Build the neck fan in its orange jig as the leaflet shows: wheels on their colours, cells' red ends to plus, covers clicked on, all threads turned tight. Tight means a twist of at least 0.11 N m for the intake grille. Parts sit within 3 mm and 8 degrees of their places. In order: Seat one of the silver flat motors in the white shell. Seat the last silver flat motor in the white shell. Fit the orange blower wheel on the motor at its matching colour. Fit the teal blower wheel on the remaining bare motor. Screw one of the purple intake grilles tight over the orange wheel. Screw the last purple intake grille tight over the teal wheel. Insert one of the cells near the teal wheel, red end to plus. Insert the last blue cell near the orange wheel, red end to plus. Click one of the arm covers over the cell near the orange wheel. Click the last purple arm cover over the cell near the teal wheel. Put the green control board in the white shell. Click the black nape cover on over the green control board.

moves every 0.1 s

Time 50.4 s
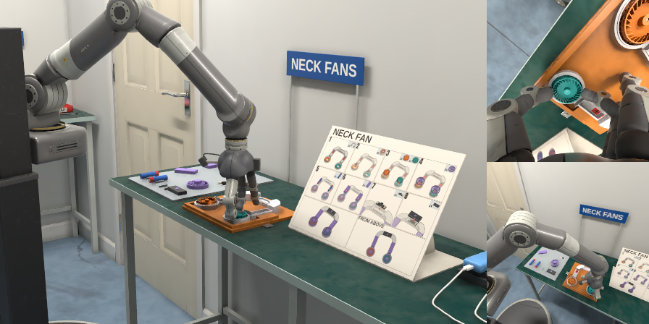C514 R494636657500600500524500597048t500463660i530600675m500534664r470608670e422505685

hold
R499497500
R499491500i500501499r500503498
R500485500t500509496i500519485m500495495r500516487
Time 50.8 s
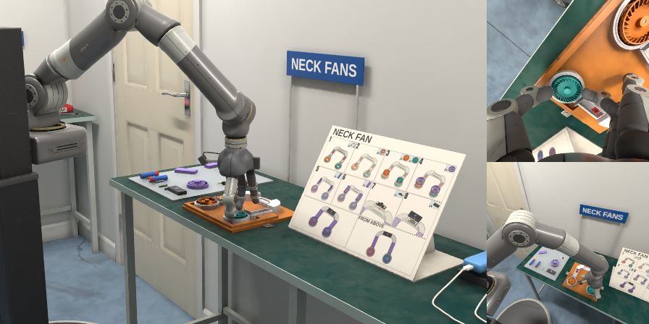C514 R494634657500600500524500597049t500462662i530605672m500534665r470609670e421504686

R500480501t500511495m500491495
R497480508t500510496
R492484519t500500498i500506495m500500498r500506495
R487490533t500502500i500502498m500498500r500505496
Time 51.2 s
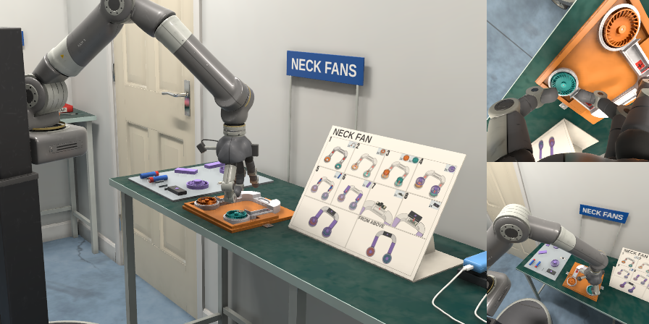C514 R493626661501600500524500597032t500471658i530624658m500527660r470622660e418498689

R483496546
R480499555r500502498
R478500559500500501500t500502500r500502498
R477500559
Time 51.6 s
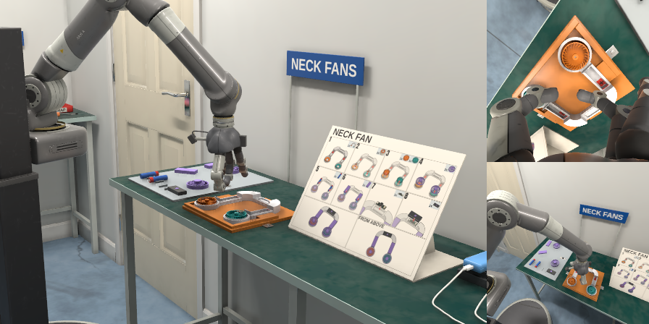C514 R484625684500600500524500597030t500472658i530624657m500526660r470623659e412490700

R477500559r500503497
R477499560
R477499560
R477500559
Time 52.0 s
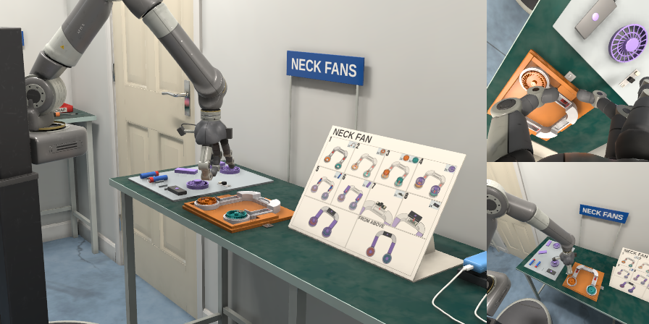C514 R474625711500600500524500597029t500473658i530624657m500525660r470622659e406484712

R478501558
R480502553
R483505545
R487506534
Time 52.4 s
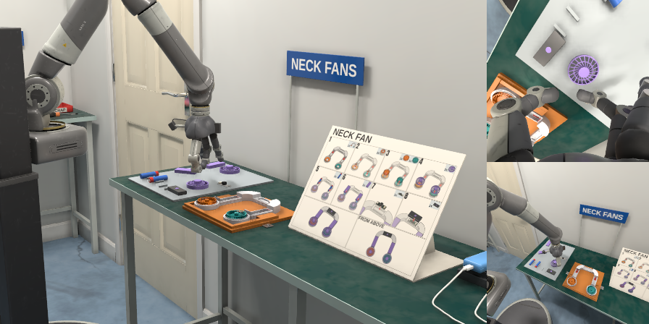C514 R465626734500600499524501597029t500473658i530624657m500525660r470622659e402482722

R491506525
R494506516
R497505507
R499503502
